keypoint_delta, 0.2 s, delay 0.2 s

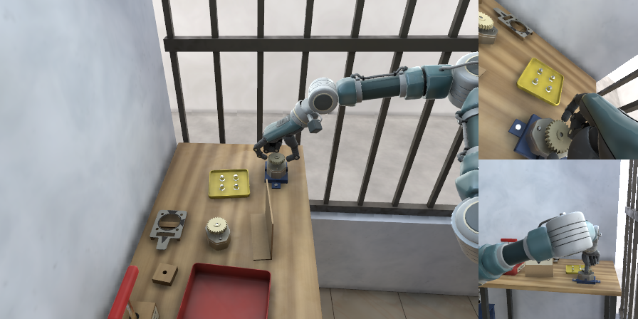R 87 575 752, 1 100 0, -99 1 15, 32, tips 15 15 108, 16 79 109, 7 44 69, -10 41 61, -21 39 55. Base. Camera 621, -2 60 80, 100 3 0

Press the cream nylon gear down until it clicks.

R501488501485501503511500499t502510498i502490499m500499505r500499505l500500504 B500500500
